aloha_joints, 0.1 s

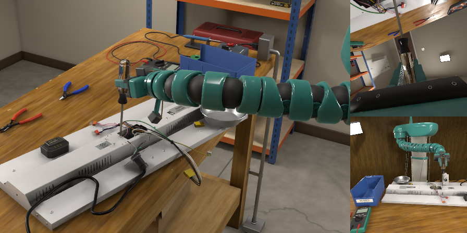R joints -75 29 2 2 -63 -17 71, 560 585 227, 86 42 -28, -43 90 4, 25. Torso joints 697. Camera -632 850 808, 82 -29 -49, -31 -95 3
[-1.311, 0.514, 0.034, 0.030, -1.106, -0.288, 1.237, 0.23, 0.697]

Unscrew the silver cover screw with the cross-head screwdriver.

[-1.308, 0.514, 0.032, 0.028, -1.112, -0.287, 1.244, 0.00, 0.697]
